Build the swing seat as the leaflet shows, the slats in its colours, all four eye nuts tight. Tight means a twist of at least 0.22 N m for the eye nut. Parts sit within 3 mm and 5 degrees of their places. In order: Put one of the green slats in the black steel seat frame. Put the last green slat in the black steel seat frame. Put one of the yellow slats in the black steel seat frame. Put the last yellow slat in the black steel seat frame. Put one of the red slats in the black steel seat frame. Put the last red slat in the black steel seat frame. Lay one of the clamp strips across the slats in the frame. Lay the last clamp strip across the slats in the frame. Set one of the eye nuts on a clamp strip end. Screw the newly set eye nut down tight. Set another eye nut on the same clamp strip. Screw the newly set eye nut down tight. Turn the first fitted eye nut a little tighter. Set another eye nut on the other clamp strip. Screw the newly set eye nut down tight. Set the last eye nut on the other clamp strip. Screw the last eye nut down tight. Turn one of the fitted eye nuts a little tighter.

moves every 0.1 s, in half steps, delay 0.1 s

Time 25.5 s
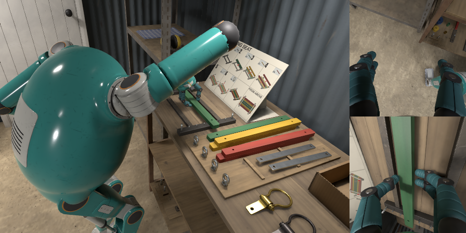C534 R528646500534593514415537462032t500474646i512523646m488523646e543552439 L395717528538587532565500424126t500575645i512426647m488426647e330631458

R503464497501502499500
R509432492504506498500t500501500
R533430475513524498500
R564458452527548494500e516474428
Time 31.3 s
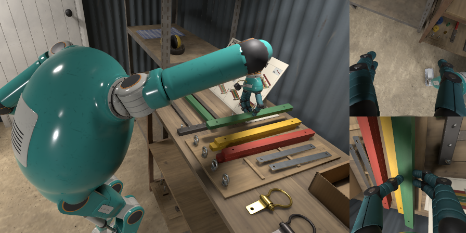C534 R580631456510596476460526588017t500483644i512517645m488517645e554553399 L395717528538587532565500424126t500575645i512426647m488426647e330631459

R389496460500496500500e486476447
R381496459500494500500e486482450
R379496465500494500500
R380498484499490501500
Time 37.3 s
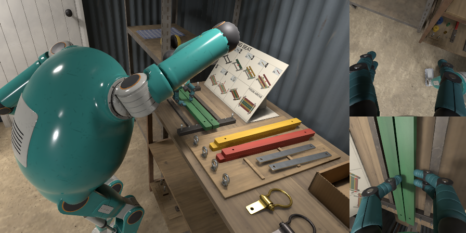C534 R521641496534593514415536462023t500479644i512520645m488520645e543551437 L395717528538587532565500424126t500575645i512426647m488426647e330631458

R550440462503470487500t500499501i500501501m500501501e523466411
R583470437504450480500t500498501i500502501m500502501e539486372
R599484425506440478500t500498501i500503501m500503501e541504339
R602488422506440478500t500498501e532524320
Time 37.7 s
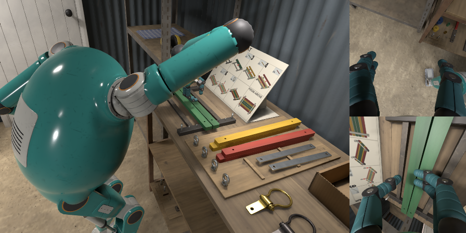C534 R536632486537588529437547439026t500478645i512521646m488521646e550547411 L395717528538587532565500424126t500575645i512426647m488426647e330631459

R600488423506440476500e513538314
R599490422504442477500e490550315
R587490433498450487500t500499500e476542353
R576492444490458496500
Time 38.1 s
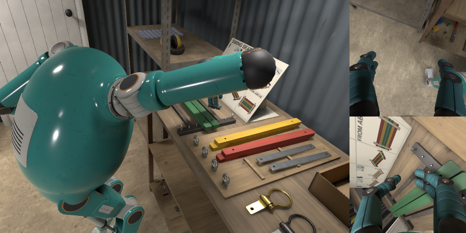C534 R557629471532582547474556421029t500477645i512522646m488522646e549556373 L395717527538587532565500424126t500575645i512426647m488426647e330631459

R572492452487460502500
R569494452485462505500
R568492451482462505500
R568492451479460508500
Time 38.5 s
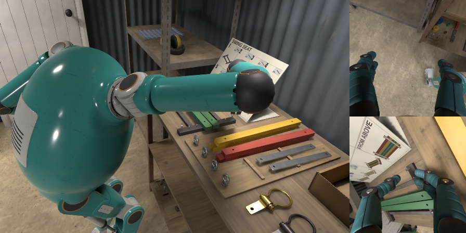C534 R572627460516588545496547412029t500476645i512522646m488522646e545560362 L395717528538587532565500424126t500575645i512426647m488426647e330631459

R578490446478456510500e511506515
R587490441475452510500e520504534
R582498441475450510500
R569504452479454508500
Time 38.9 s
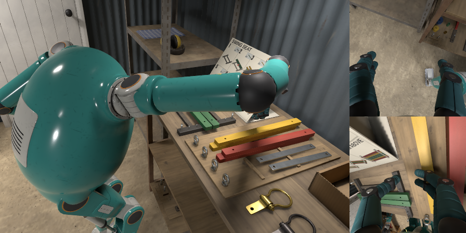C534 R589626448495595532525532408029t500476645i512522646m488522646e549561368 L395717528538587532565500424126t500575645i512426647m488426647e330631458

R545522470488468505500
R519538488494482500500
R504532496499492499500
R501514499
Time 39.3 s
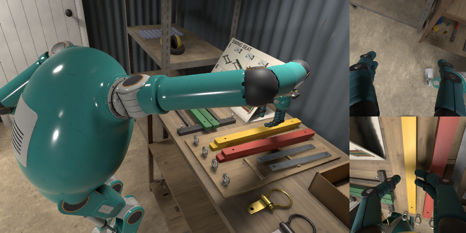C534 R595632444488596525539528412029t500476645i512522646m488522646e552563374 L395717528538587532565500424126t500575645i512426647m488426647e330631458

hold
hold
hold
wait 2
R496522504t500496500i500505500m500505500
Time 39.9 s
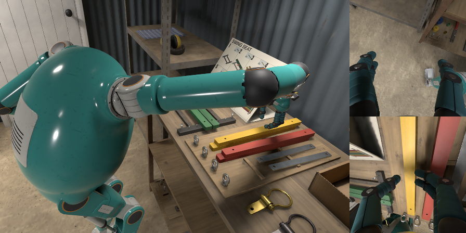C534 R595632444489596525539528412029t500476645i512522646m488522646e552563374 L395717528538587532565500424126t500575645i512426647m488426647e330631458

R491542508503500500500
R491544508
R496532504
R499526501
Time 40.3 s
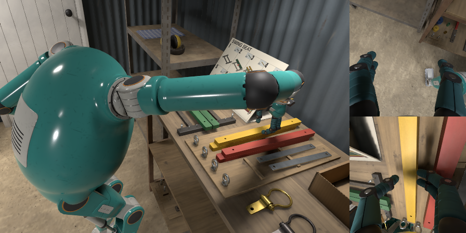C534 R594640445489596526539529412038t500472645i512527646m488527646e553565374 L395717528538587532565500424126t500575645i512426647m488426647e330631458

R500524500
R500514500
hold
hold
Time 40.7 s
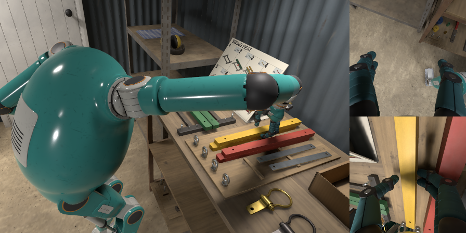C534 R594643445489596526539529412038t500472645i512527646m488527646e553566375 L395717528538587532565500424126t500575645i512426647m488426647e330631458

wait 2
Rt500504500i500496500m500495500
hold
Rt500504500i500496500
Rt500504500i500496500m500501500
Rt500504500i500496500m500501500
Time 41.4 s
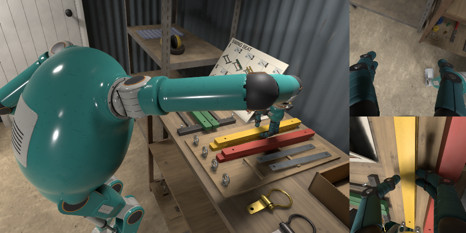C534 R594643445489596526539529412030t500477645i512523647m488524647e553566375 L395717528538587532565500424126t500575645i512426647m488426647e330631458

Rt500505499i500496499m500495499
Rt500518493i500486495m500484495
Rt500529485i500476490m500475491
R500496500t500531484i500474490m500475490
R499488499499500501500t500528485m500477491
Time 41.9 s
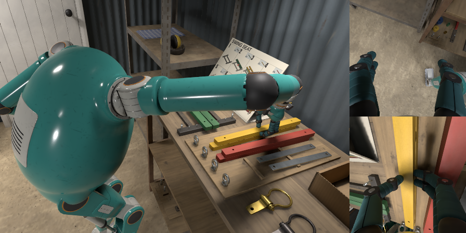C534 R594643445489596527539529412017t500483643i512518644m488518645e553566375 L395717528538587532565500424126t500575645i512426647m488426647e330631458

R497472497t500529484
R493456496501500501500t500530483i500478491m500477490e491484489
R490450496m500477491e491482489
R490456496
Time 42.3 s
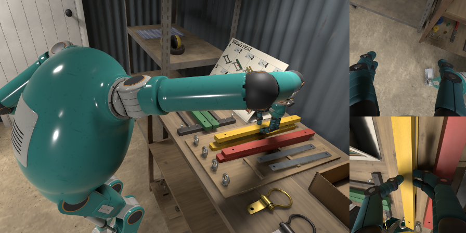C534 R592636445488596527539529413017t500483644i512517645m488517645e552563373 L395717528538587532565500424126t500575645i512426647m488426647e330631458

R494470498
R497484500
R499496499
hold
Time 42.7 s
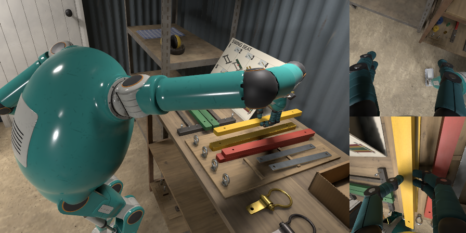C534 R591631444488596527539529412017t500483644i512517645m488517645e551562371 L395717528538587532565500424126t500575645i512426647m488426647e330631458

R500500500
hold
hold
R471498490
R438498480500498500500
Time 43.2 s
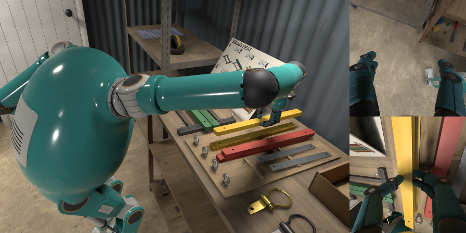C534 R589631444488596526539529413017t500483644i512517645m488517645e550562369 L395717528538587532565500424126t500575645i512426647m488426647e330631458

R412496470500496500500
R396496464500494500500
R387496461500494500500
R385496467501494501500
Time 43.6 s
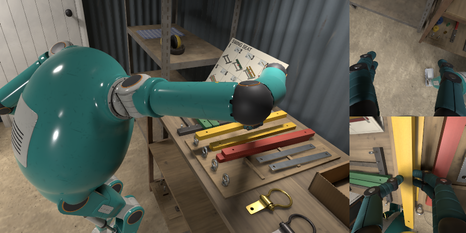C534 R567630436488596526542529414017t500483644i512517645m488517645e541565353 L395717528538587532565500424126t500575645i512426647m488426647e330631459

R386496487500490503500
R393498512500482503500
R419498552502460504500
R451500585502438504500
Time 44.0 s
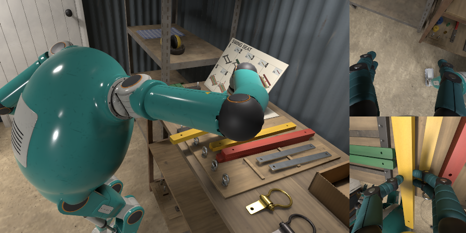C534 R545630438482595524556530422017t500483644i512517645m488517645e539566351 L394717527538587532565500424126t500575645i512426647m488426647e330631458

R475502609502432504500e570456629
R489502621502432504500e564458651
R495498624502436504500e549470656
R495502624502438504500e536488658
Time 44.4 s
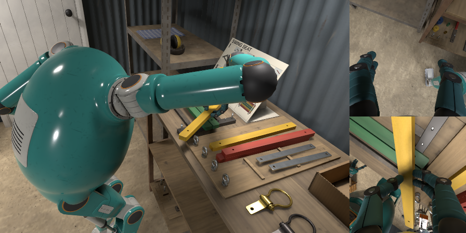C534 R541630462470594512585533459017t500483644i512517645m488517645e553558382 L395717528538587532565500424126t500575645i512426647m488426647e330631458

R495502626503438503500e522502659
R493502625503438503500e506512655
R492502624503436503500t500531482i500479492
R493502619503438503500
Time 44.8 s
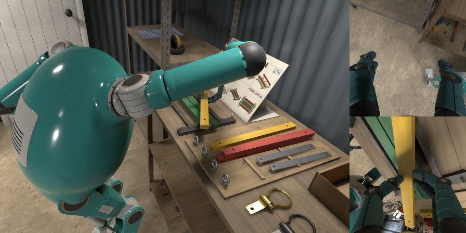C534 R539631489465593498593536503017t500483644i512517645m488517645e555560417 L395717528538587532565500424126t500575645i512426647m488426647e330631458

R494510607503444503500
R495518584503454500500
R499532547503470500500
R501540514501486501500
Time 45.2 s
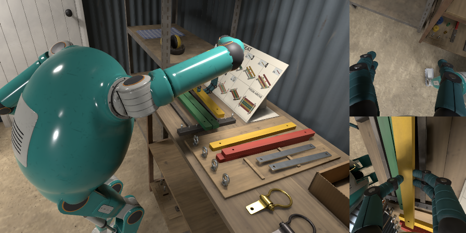C534 R538635507465593487586537535017t500483644i512517645m488517645e548569441 L395717528538587532565500424126t500575645i512426647m488426647e330631458

R503528500
R500508500501500499500
hold
R500498500
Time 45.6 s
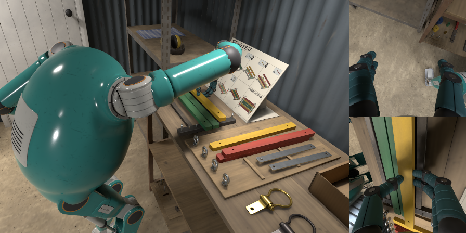C534 R538639507466593486585537537017t500483644i512517645m488517645e548571441 L395717528538587532565500424126t500575645i512426647m488426647e330631458

hold
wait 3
R503502500500498500500
R507506498
R505510497
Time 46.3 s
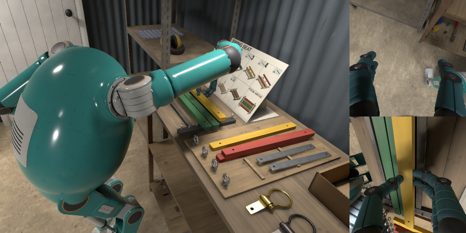C534 R538639507466593486585537538017t500483644i512517645m488517645e548572441 L395717528538587532565500424126t500575645i512426647m488426647e330631458

R505510497499500501500
R504510498
R500508500
R500508500
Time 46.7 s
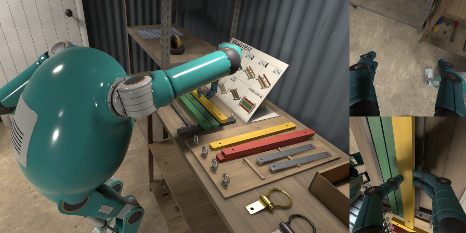C534 R539641507465593486585538538017t500483644i512517645m488517645e549573442 L395717528538587532565500424126t500575645i512426647m488426647e330631458

R500508500
R500508500
R500508500
R500508500
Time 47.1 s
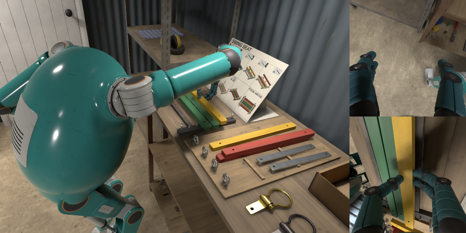C534 R539643507465593486585538538017t500483644i512517645m488517645e549574442 L395717528538587532565500424126t500575645i512426647m488426647e330631459

R500508500
R500508500
R500508500
R500508500e497496503
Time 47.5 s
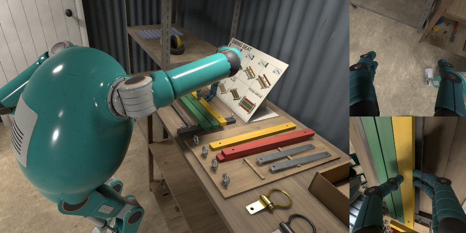C534 R539645507465593486585538538017t500483644i512517645m488517645e549575442 L395717528538587532565500424126t500575645i512426647m488426647e330631459

R500508500
R500510500
R500500500
hold
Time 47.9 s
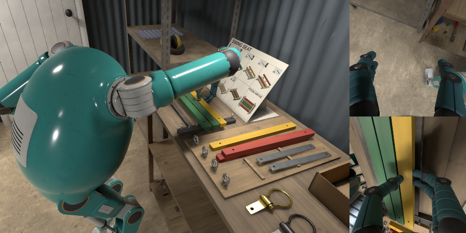C534 R539646507465593486585538538017t500482644i512517645m488517645e549575442 L395717528538587532565500424126t500575645i512426647m488426647e330631458

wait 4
Rt500525487i500484494m500483493
Rt500509496i500494498m500494498
Rt500499500i500501500m500501500
Rt500498500i500502500m500502500
Rt500498500i500502500m500502500
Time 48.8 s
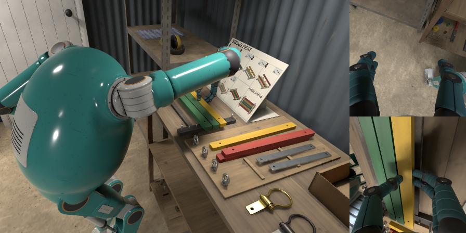C534 R539646507465593486585538538021t500481644i512519645m488519645e549574442 L395717528538587532565500424126t500575645i512426647m488426647e330631458

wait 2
R500500500
Rt500499500
R500498500
R500496500
R500490500
R500482500m500501500
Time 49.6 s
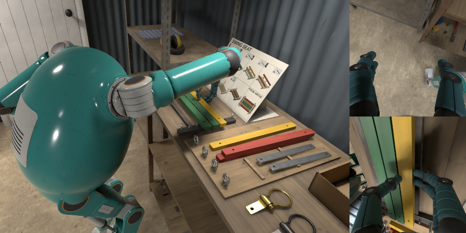C534 R539645507465593486585538538023t500479644i512519645m488520645e549574442 L395717528538587532565500424126t500575645i512426647m488426647e330631458

R504454496500504500500i500501500
R509430490503514500500
R517446478509538502500t500498501i500502501m500502501
R522474469513562503500i500502501e535468403
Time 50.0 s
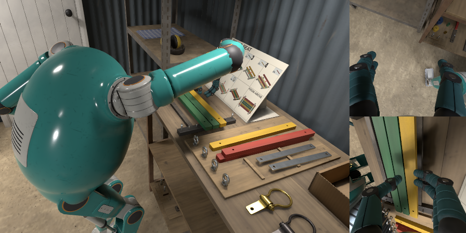C534 R541634504464593494589537526024t500479644i512520645m488521646e551568434 L395717528538587532565500424126t500575645i512426647m488426647e330631458

R528490463514572505500t500497501i500502501m500502501e530474391
R529492461514574505500t500498501e526482384
R527496460516576506500e517486384
R527494460516576506500i500501500e505480389
